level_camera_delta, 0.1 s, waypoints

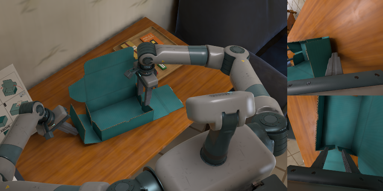R 63 1334 1104, 0 100 0, -47 0 89, 52. L -217 1382 952, 49 83 26, -73 55 -40, 0. Base. Camera 1420, 4 77 64, 100 -5 0

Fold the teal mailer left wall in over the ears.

R503516499500501500501 L513485507510500483500 B500500500
